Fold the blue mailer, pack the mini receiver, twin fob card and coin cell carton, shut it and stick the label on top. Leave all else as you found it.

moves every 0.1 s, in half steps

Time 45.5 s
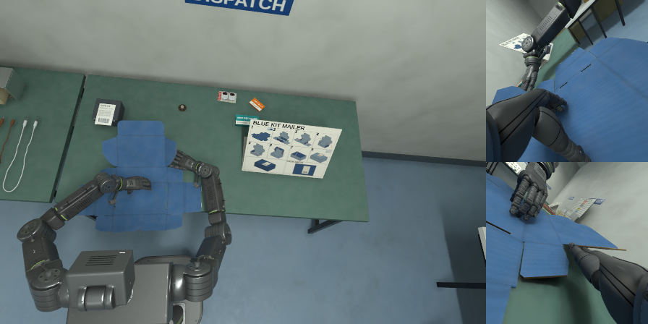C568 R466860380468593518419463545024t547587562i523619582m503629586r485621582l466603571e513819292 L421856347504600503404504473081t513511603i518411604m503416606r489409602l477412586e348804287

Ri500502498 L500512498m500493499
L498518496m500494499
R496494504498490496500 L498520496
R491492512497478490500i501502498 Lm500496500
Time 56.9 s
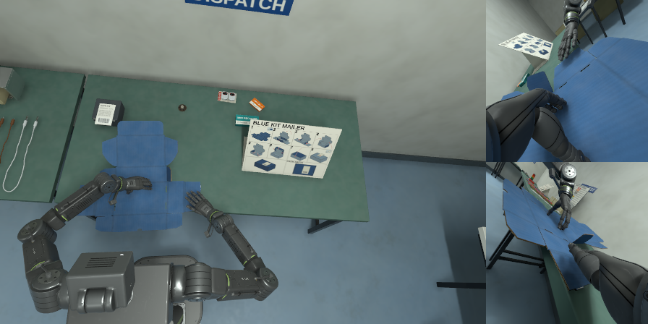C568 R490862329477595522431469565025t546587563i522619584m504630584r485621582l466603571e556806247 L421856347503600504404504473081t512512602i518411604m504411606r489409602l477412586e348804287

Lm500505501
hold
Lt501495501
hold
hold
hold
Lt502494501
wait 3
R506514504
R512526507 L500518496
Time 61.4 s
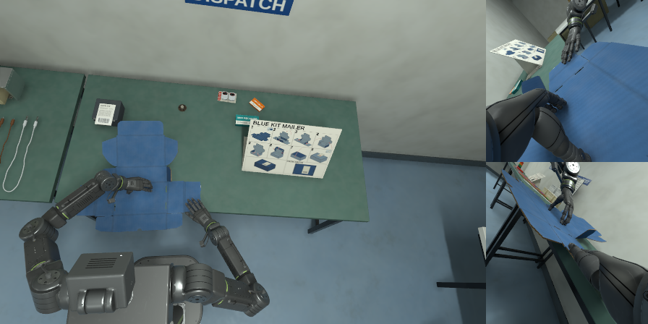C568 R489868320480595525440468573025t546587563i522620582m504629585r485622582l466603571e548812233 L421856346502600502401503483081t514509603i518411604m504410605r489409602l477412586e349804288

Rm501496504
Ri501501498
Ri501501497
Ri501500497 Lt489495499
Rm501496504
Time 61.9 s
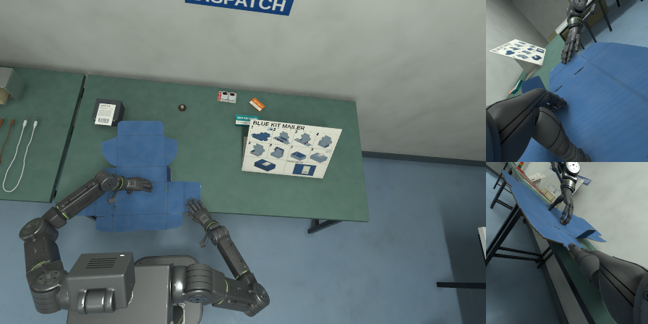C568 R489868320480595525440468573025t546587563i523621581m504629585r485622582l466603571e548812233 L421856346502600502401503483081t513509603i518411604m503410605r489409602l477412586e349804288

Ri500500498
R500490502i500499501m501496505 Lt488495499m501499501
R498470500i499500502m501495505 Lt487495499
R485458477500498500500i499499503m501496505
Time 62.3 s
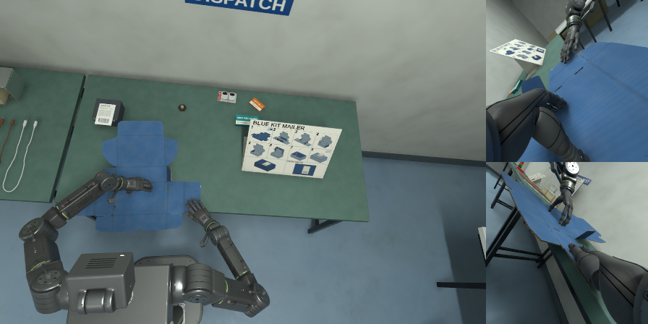C568 R489866320480595524439469573023t546587563i523620581m504625589r485622582l466603571e548812233 L421856346502600502401503483081t511509602i518411604m503409605r489409602l477412586e349804288

R465456442504496504500i500500501m500500501 Lt490496500
R447468413506494506500m499503497 Lt493496500
R431480398506492506500m499503496 Lt494496500m501500500
R424490394506492506500m499500499 Lt495496500
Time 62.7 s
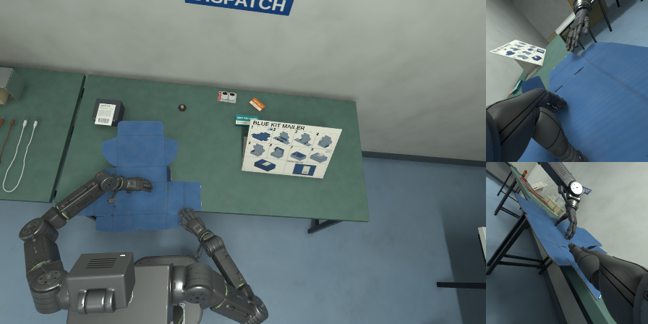C568 R481861306477594526438465570023t546587563i523620582m504626589r485622582l466603571e546810222 L421856346503600502401503484081t510509602i518411604m503410605r489409602l477412586e349804288

R418500393506490506500m500499500
R414506395506490506500m500503496 Lt496496500m501500501
R414510395508492506500
R413524401508492508500 Lt497496500
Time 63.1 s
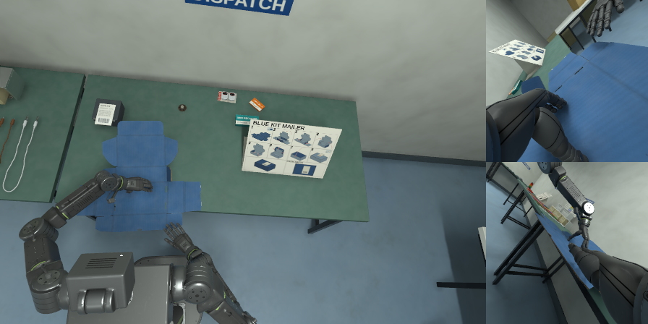C568 R467861289472592529436460565023t546587563i523620582m504626590r485622582l466603571e539808209 L421856346502600502401503484081t510509602i518411604m504409605r489409602l477412586e349804288

R415542409506492508500 Lt497497500
R429562434504492506500 Lm501501501
R448576465 Lt498497501
R464572504
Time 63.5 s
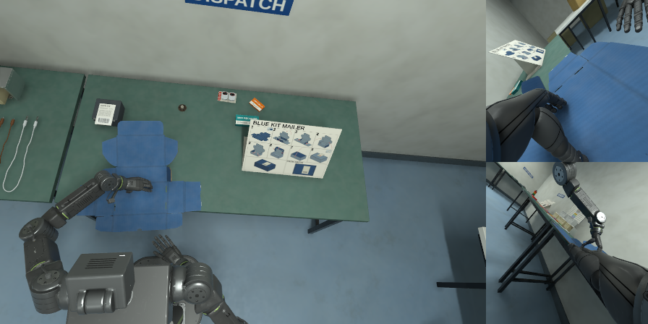C568 R456871279468590530435456562023t546587563i523620582m504626589r485622582l466603571e532809204 L421856346503600503401503484081t511509602i518411604m504410605r489409602l477412586e349804288

R470556538 Lt499497501
R472532567m500499500 Lm501501500
R474512581m500503496
R482488569500496500500m500503496 Lt500497500m500501500
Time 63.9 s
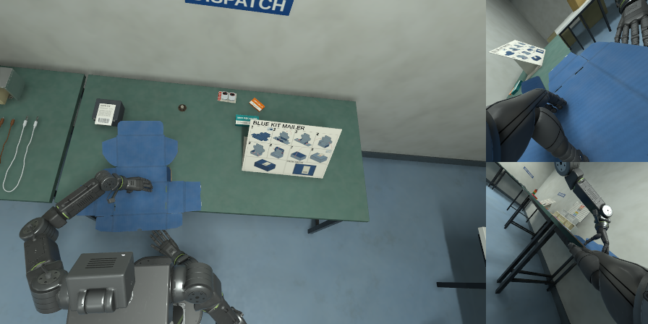C568 R451876288468590530435456562023t546587563i523620582m504625590r485622582l466603571e528817212 L421856346502600503401503484081t511509603i518411604m504410605r489409602l477412586e350804289

R494466542500490500500 Lm500501501
R503446522498490498500e516498509
R505430514496492496500
R503424522492496492500 Lt500497500
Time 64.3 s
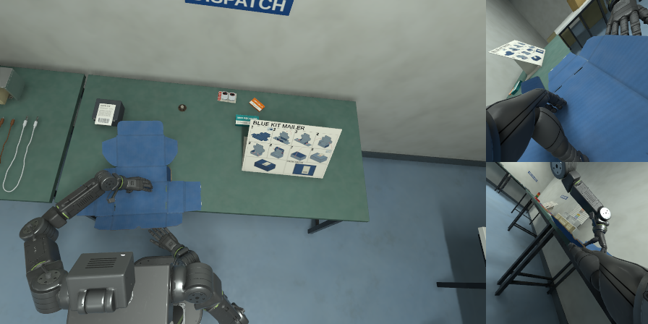C568 R451870292468590528432457559023t546587563i523620582m504626589r485622582l467602573e529818215 L421856346502600503401503484081t511509602i518411604m504410605r489409602l477412586e349804289

R500420532491498489500r500501499 Lt501497501
R500426544489500487500r500501499 Lm500502501
R499434556489500485500r500503496
R498448568489502485500r499504494 Lt502497501
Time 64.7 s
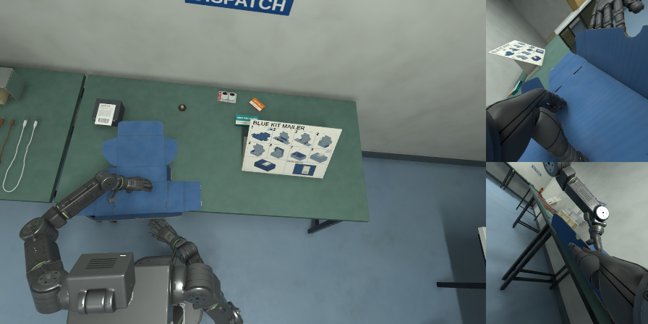C568 R452857298474594521428467561023t546587563i523620582m504626589r487618586l468600575e525821216 L421856346502600503401503484081t511509602i518411604m502410605r489409602l477412586e350804289

R496462576489502485500r499505494l499504496 Lt503497501
R496480578489500485500r498504495l498504496
R496496578489500485500r497505494l498504496e461538584
R497504562m500499500r496505494l499501499e468528566 Lt504498500m502503501
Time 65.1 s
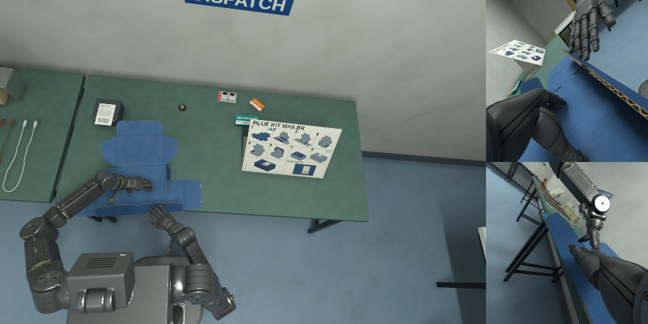C568 R451854310482597515426477563023t546587563i523620582m504626589r489620583l466605570e519828228 L421856346502600503401503484081t511509602i518411604m502410605r489409602l477412586e350804289

R498506538494502494500m500503496e480516537
R512508493498502498500r495503496e507496486 Lm503503501
R533514450502504502500r494502498 Lt504498501
R554520419504504504500r494502498 Lt504498501
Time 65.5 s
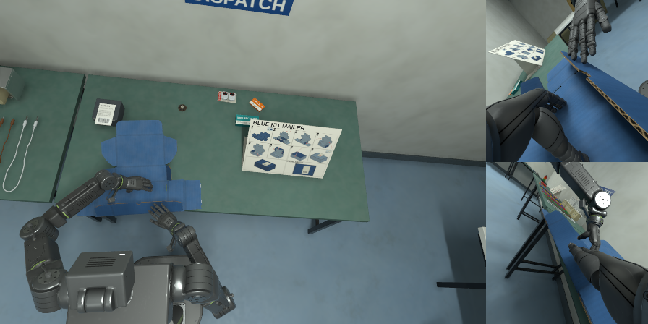C568 R454856308483597515426477564024t546587563i523620582m504626589r486627576l466605570e519829229 L421856347502600503401503485081t512509602i518411604m503409605r489409602l477412586e350804289

R567524406504506506500r495500500 Lm502504502
R583524418506506506500m500499500r496498502
R595524441506506506500r498497503
R608526468506504506500r500498503 Lm502504501
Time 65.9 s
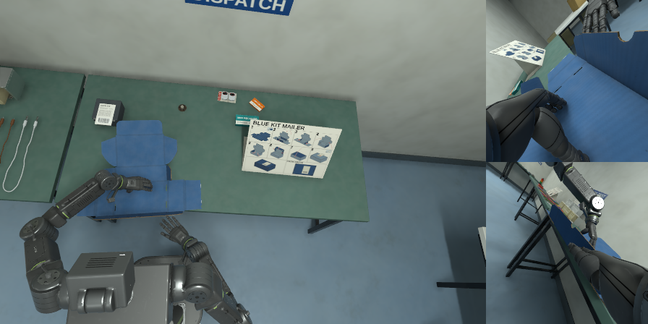C568 R465859297480596518429473565022t546587563i523620582m504624591r482623580l466605570e533816215 L421856347503600503401503484081t512509602i518411604m503409606r489409602l477412586e350804289

R613526490506504506500m500505494r503500500 Lt504498500
R592522503504504504500r503501499 Lt505498500
R556512505
Lm502505501
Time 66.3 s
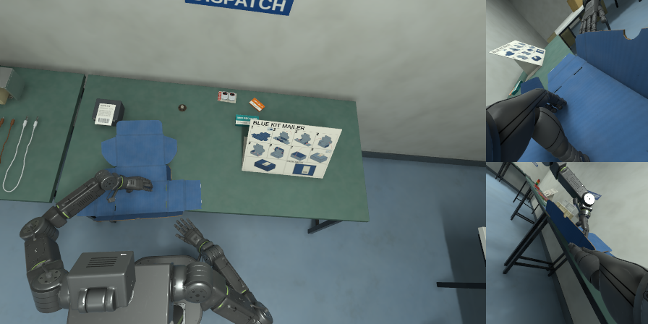C568 R481862296477595521431469565024t546587563i523620582m504626589r485622581l466605570e549804217 L421856347503600503401503485081t512509602i518411604m503410605r489409602l477412586e350804289

hold
Rm500499500
Rm500502497
Rm500503496
Lt505497501
hold
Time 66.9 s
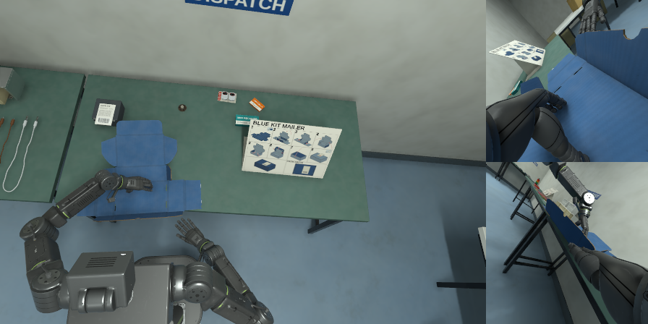C568 R481862296477595521431469566024t546587563i523620582m504626589r485623581l466605570e550803217 L421856347502600503401503485081t513509602i518411604m503410605r489409602l477412586e350804289

hold
Rm500499500
Rm500503496 Lm502505502
Rm500503496
Lm502506502
Lt505498501
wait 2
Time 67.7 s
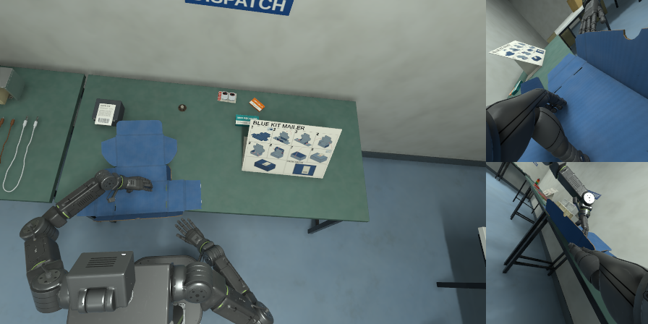C568 R481862296477595521431469566023t546587563i523620582m504626589r485623581l466605570e550803217 L421856347503600503401503485081t513509602i518411604m503410605r489409602l477412586e350804289

hold
Lt506497501
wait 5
Rm500499500
Rm500503496 Lm503505501
Rm500503496
hold
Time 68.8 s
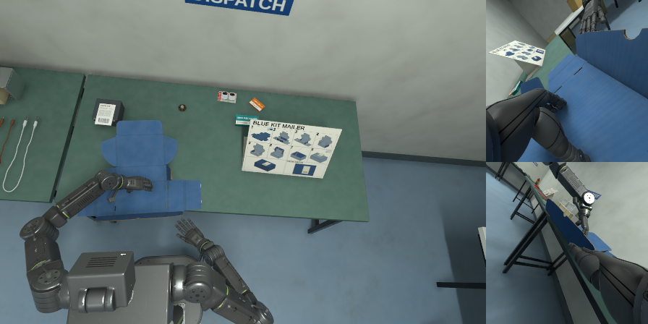C568 R481863296477595521431469566023t546587563i523620582m504626590r485623581l466605570e550803217 L421856347503600503401503485081t513510603i518411604m504410605r489409602l477412586e350804289

Lm502505501
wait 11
Rm500499500
Rm500503496
hold
Lm501505501
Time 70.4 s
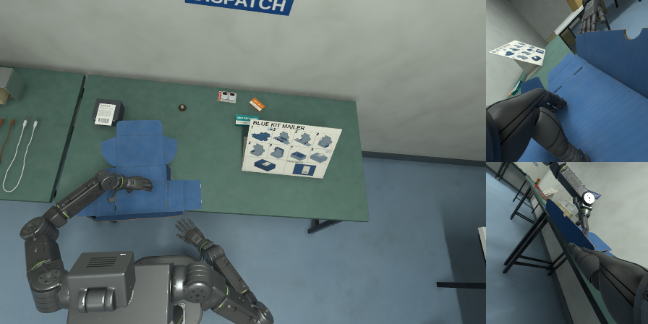C568 R481862296477595521431469566023t546587563i523620582m504625590r485623581l466605570e550803217 L421856347502600503401503485081t513510603i518411604m504410605r489409602l477412586e350804289

Rm500503496
hold
Rm500499500
Rm500503497
hold
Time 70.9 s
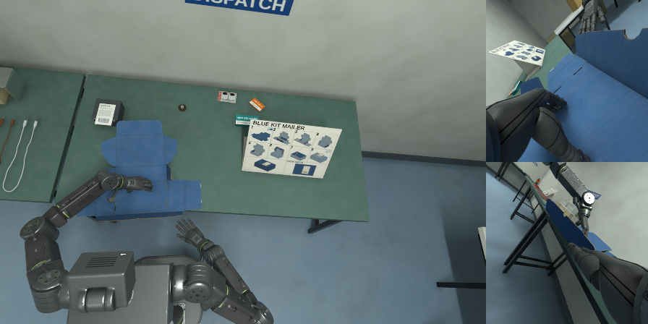C568 R481862296477595521431469566023t546587563i523620582m504626590r485623581l466605570e550803217 L421856347502600503401503485081t513510603i518411604m503410605r489409602l477412586e350804289

hold
R457506486m500500499
R414510469m500500499
R380514457e375564435
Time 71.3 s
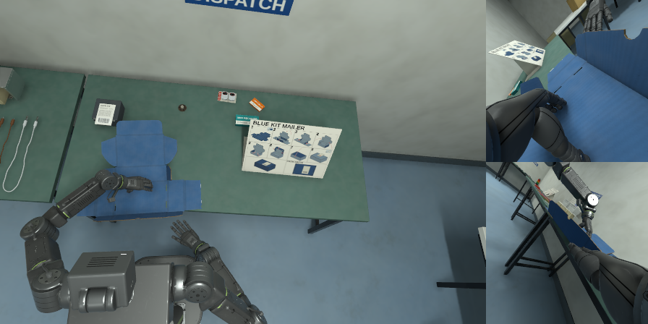C568 R474864293477595521431469566023t546587563i523620582m504626590r485623581l466605570e544806214 L421856347502600503401503485081t513510603i518411604m503411605r489409602l477412586e350804289

R368512455500498500500m500499500e363558436 L494516494
R364514463m500503496e359552448 L494502494
R361514476e358546464 L499488490m502505502
R360514498e368550495 L512484473
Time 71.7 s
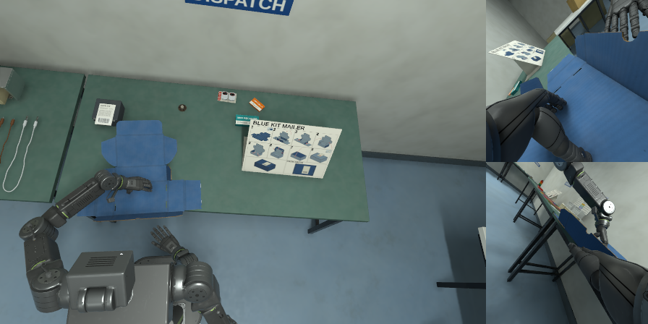C568 R452867288478595521431469565023t546587563i523620582m504626590r485623581l466605570e522816205 L421856346503600502401503485081t517508603i518411604m505414606r489409602l477412586e349804289

R361512518e388554528 L525486451498500500500
R364514535e409558559 L538492436t496502500m499497499
R373512543e426556578 L542496428498500502500t495503500
R410502543e460546576 L544498426498500502500t495503500m499496499
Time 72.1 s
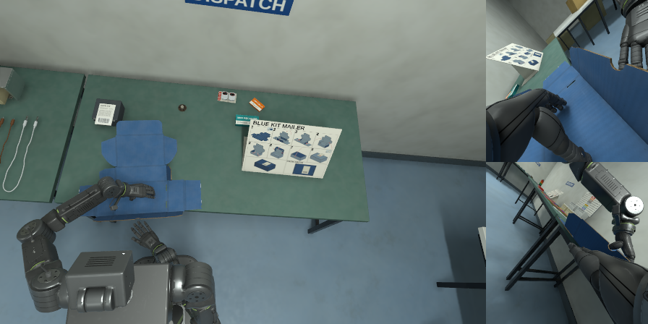C568 R430869293478595521430470565023t546587563i523620582m504626589r485623581l466605570e505825211 L426854336502600501401502485081t514510603i518411604m504412606r489409602l477412586e348804286

R452492537e490532566 L544500426498500502500m499498499
R483490523m500499500 L544498426498500502500
Rm500503496 L542498428
Rm500503496 L531500442498500502500
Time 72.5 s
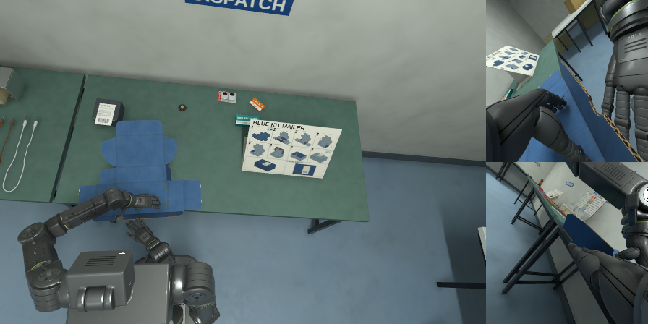C568 R426868297477595521430469565023t546587563i523620582m504625590r485623581l466605570e503829219 L433854325501600500401501485081t513511603i518411604m503411605r489409602l477412586e348807284

R502500500500498500500 L518500457498502502500
L510500470498508502500
L503500476500516500500
L503500480500522500500
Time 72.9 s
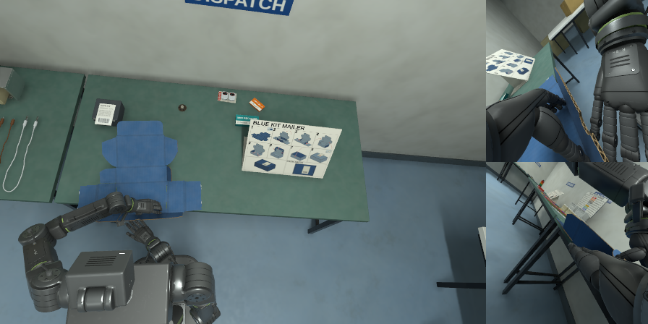C568 R426868297477595520430470564023t546587563i523620582m504626589r485623581l466604570e504829220 L435854320500600500401500490081t512511603i517411604m503411605r489409602l477412586e348808283

Rr500499500l500499501 L501500480500524500500i501500500
Rr500501499l500499501 L503500486500518500500
R502500498 L498498496i502500500
R501500488r500501498 L487498519500498500500t501500500
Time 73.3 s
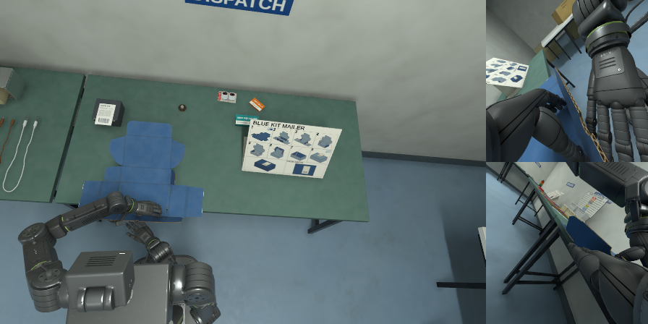C568 R426868297477595521430469564023t546587563i523620582m504626589r485623581l467603572e504829220 L435854318500600500400500499081t512511603i517411604m503411605r489409602l477412586e348807283

R505498476r500501499l499500499e513492485 L472498545500490500500
R532496468500504500500e537484474 L460498564500486500500
R566492468500506500500r500499501e562474467 L456498572500484500500
R592490469500508500500r500499500 L456498574500484500500i499500500
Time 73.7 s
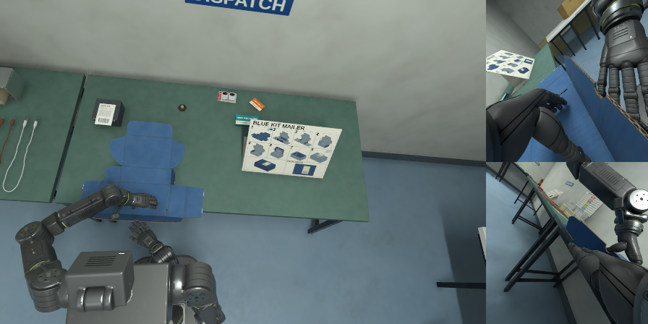C568 R432867293478595521431469566023t546587563i523620582m504626589r485622582l466603571e508827216 L428854328500600499400500491081t513511603i518411604m503411605r489409602l477412586e347805284

R602490469500508500500 L456496576500482500500
R606490470500508500500m500499500r499500500 L456496576502482500500
R606490472502508500500m500503496r500500501 L456500572502484500500
R607488478502508500500m500503496 L467508550502488502500
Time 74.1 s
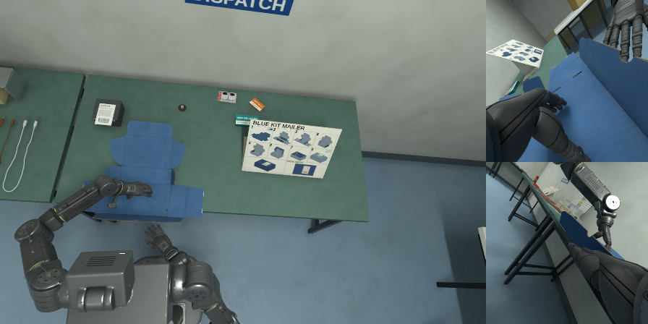C568 R449865288478595522434469569023t546587563i523620582m504625590r485622581l466603571e523819210 L421854341501600500402501482081t513511603i517411604m503411605r489409602l477412586e346803286

R609490484500508500500 L483518527
R608490494500508500500 L493524510
R608490500500508498500r500500499 L498526502
R608490506500508498500 L498522498500500500500
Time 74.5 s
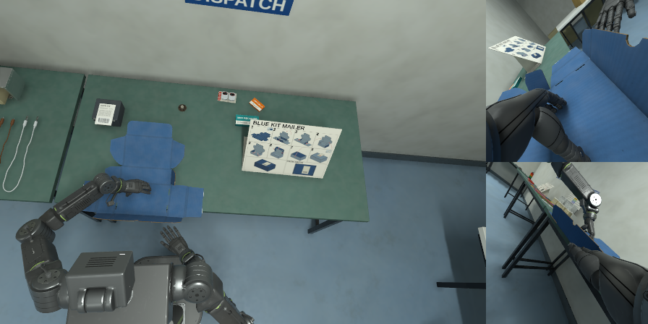C568 R467864287479595523437469572023t546587563i523620582m504626589r485622582l466603571e537809208 L420856343501600500402501480081t513511603i517411604m504410604r489409602l477412586e347803287

R604490512500508498500r500500499
R573494512 Lm499500502
R542496508
hold
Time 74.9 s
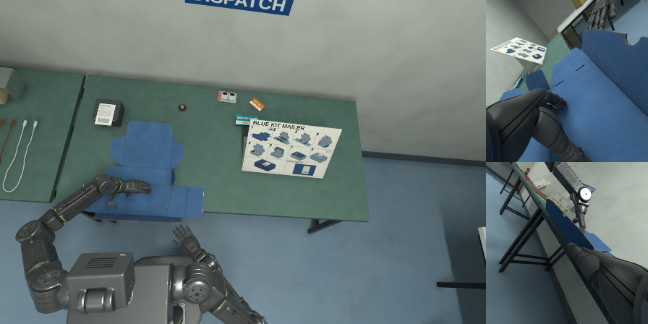C568 R478863288480595523439469573023t546587563i523620582m504626589r485622581l466603571e547801210 L420856343502600501402502480081t513511603i517411604m504411604r489409602l477412586e347804286

Lm499499502
hold
Lt500499500m499499502
Lm499499502
hold
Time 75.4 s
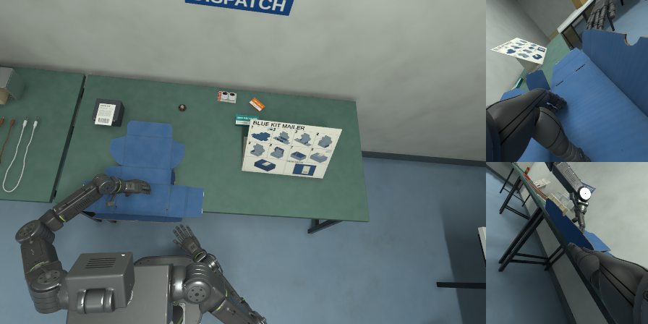C568 R479862288480595524439469573023t546587563i523620582m504626589r485622581l466603571e547800209 L420856343503600501402503480081t513511603i517411604m504410605r489409602l477412586e347804286

R502502504 Lm498499503
Lt500498500
Rm500499500
Rm500503496
Rm500503496 Lt501498501
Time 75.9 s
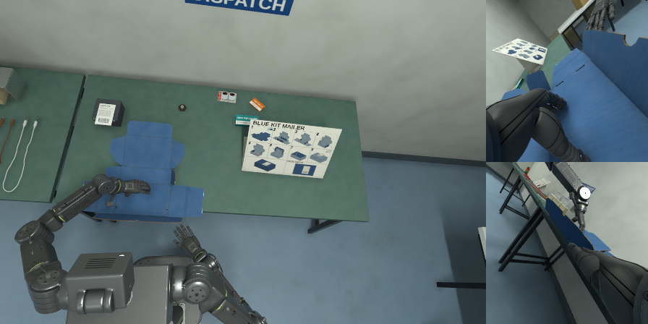C568 R479863288480595524439469573023t546587563i523620582m504625590r485622581l466603571e547800210 L420856343503600501402504480081t513510603i517411604m504410606r489409602l477412586e347804286

Lt501497501m498500501
Lt501496501
Lt501495501
Lm498500500
Lt501495501
Lt501496501
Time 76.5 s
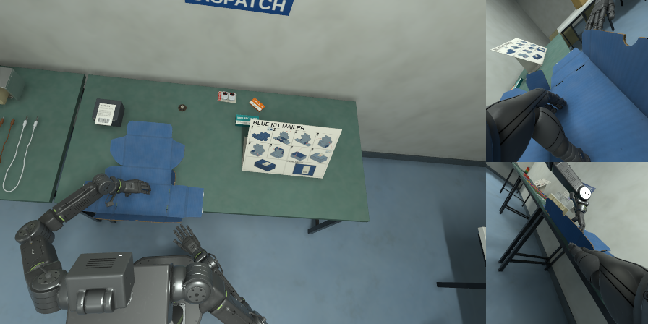C568 R479863288480595524439469573023t546587563i523620582m504626589r485622581l466603571e547800210 L420856343502600501402503480081t513509603i517411604m504410605r489409602l477412586e347804286

Lt501497500
hold
hold
Lm497501502
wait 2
Rm500499500
Rm500503496
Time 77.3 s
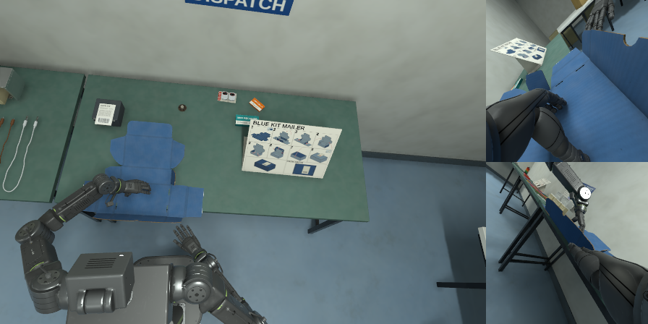C568 R479863288480595524439469573023t546587563i523620582m504625591r485622581l466603571e547800210 L420856343502600501402503481081t513509602i517411604m503410605r489409602l477412586e347804286

Rm500503496
hold
hold
hold
Lm498501502
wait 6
R504500504 B500501498
R506500506500498500500 L500520496498496506500m498501501 B501504494
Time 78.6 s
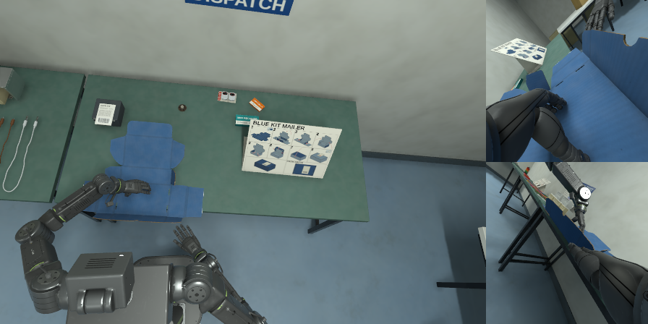C568 R479863288480595524439469573023t546587563i523620582m504626589r485622581l466603571e547800210 L420856343503600501402503481081t513509602i517411604m503410605r489409602l477412586e347804286

R510500507500496500500 L500520494496494506500 B501508490
R512502511500494500500 L500520494496492506500 B501511487
R512502510500492500500m500499500 L498520492496492506500 B501513484
R514502510500492500500m500503496 L498520490498492506500 B502513483
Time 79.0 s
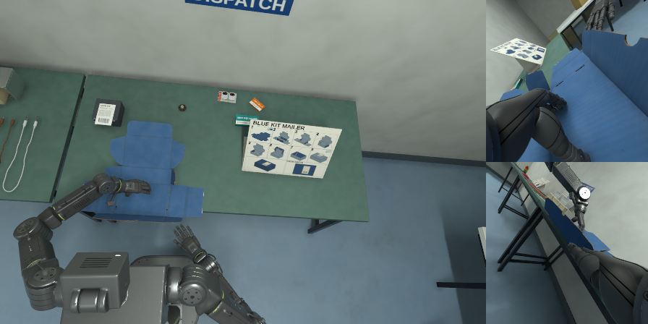C568 R479863288481595524440469574023t546587563i523620582m504626590r485622581l466603571e545799209 L420856343502600501402503481081t514508603i517411604m503411605r489409602l477412586e344804289

R516500510500492500500m500503496 L498520490498492506500 B502512484
R514500510498494500500 L500520492498492504500m498499501 B501510487
R512500508498494500500 B501508491
L500520496496496504500 B501504495
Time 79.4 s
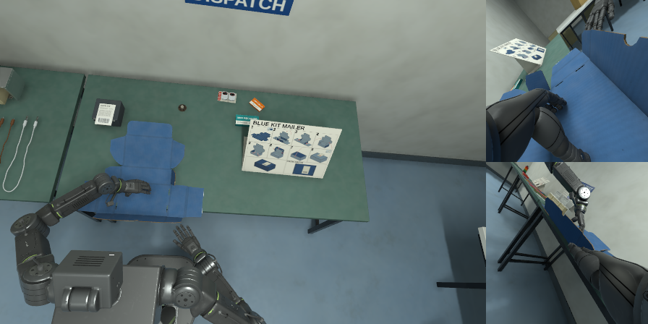C568 R478862288481595524440469574023t546587563i523620582m504626589r485622581l466603571e545797210 L420856343502600501402502481081t514508603i517411604m503411605r489409602l477412586e341804292

R504502504
Lt499498501m497499502
hold
hold
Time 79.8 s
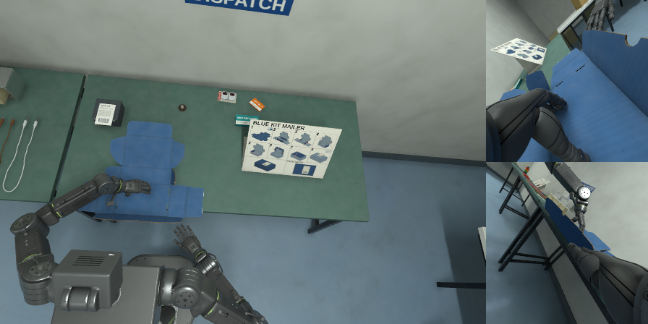C568 R479863288480595524440469574023t546587563i523620582m504626589r485622581l466603571e545796211 L420856343503600501402503481081t513508603i517411604m503412605r489409602l477412586e341804293

Lm497498501
hold
Lm498497501
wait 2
L500502502500500500500m498497500
Rm500499500 Lm498496500
Rm500503496
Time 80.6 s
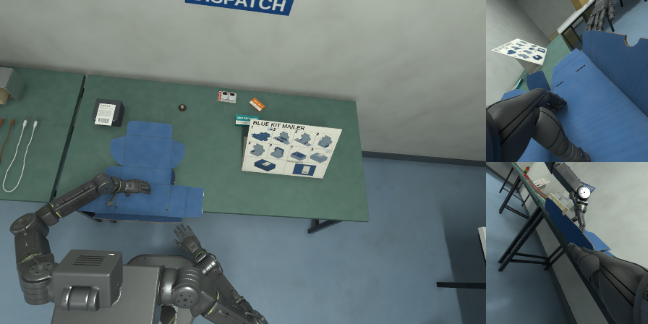C568 R479863289480595524440469574023t546587563i523620582m504626590r485622581l466603571e545796211 L420856343503600501402503481081t514508603i517411604m502409606r489409602l477412586e340804292

Rm500503496 Lt498498500m500500499
Lm501502499
hold
Lm501501500
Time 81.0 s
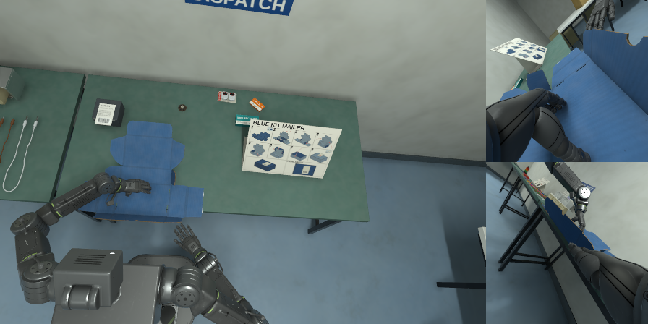C568 R479863289480595523440469574023t546587563i523620582m504626589r485622581l466603571e545796211 L420856343503600501402503481081t514508603i517411604m502410605r489409602l477412586e341804293

Lt498498500
hold
Lt497498500
hold
R500500500
R503496520500498498500 L500510498
R507490546498496498500 L500520498
R510480568494486494500 L500522498m501500500
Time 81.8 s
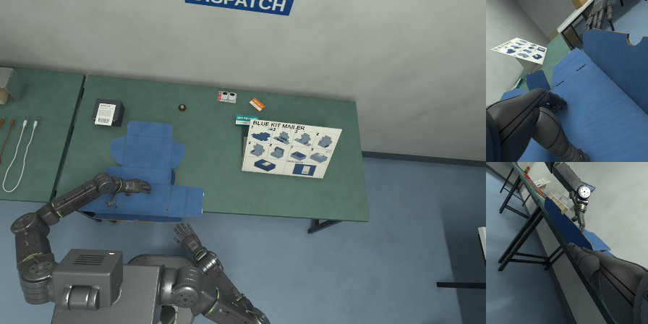C568 R479862291481595523439470573023t546587563i523620582m504626589r485622581l466603571e547797214 L420856343502600501402503480081t513508603i517411604m503410605r489409602l477412586e341804293

R514470580490476492500
R510466590490460488500e571454670 L498522498
R507464596488450486500m500499500r500501500e553454673 Lt499498501
R493466598490440486500m500503496e522480655
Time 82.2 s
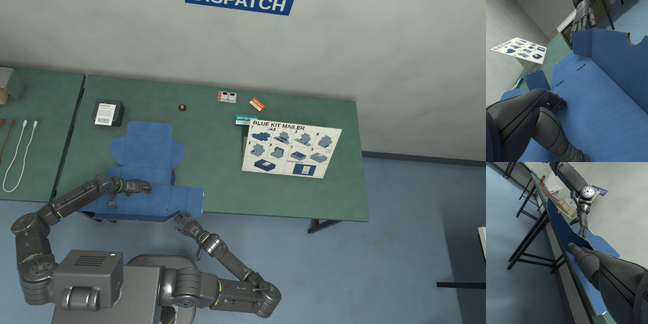C568 R481858304483597515425477562023t546587563i523620582m504625590r485622582l466603571e556793238 L420856343502600502402502480081t513509603i517411604m503411605r489409602l477412586e341804293

R473468597494434488500
R450480589496432494500 Lm501499501
R434494580498434500500m499505494r500501499 Lm501498501
R430504556500442502500m499504494
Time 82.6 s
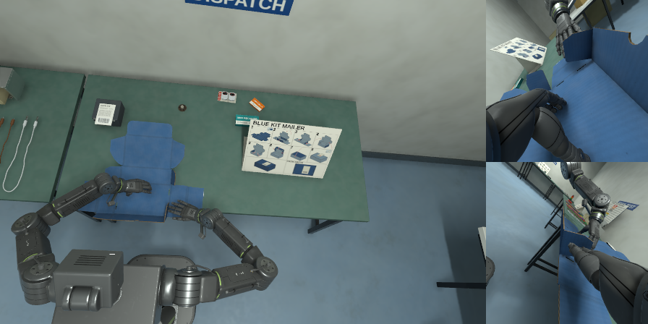C568 R476855319485599505407484532023t546587563i523620582m504626589r485622582l466603571e552798258 L421856344502600502402502480081t513509603i517411604m503412605r489409602l477412586e341804293

R437508530500450502500m500504494 Lt498497500
R454508509500466500500i500501499m500500499 L496522496m500497501
R474504501500482500500
R504502494500504500500m500499500
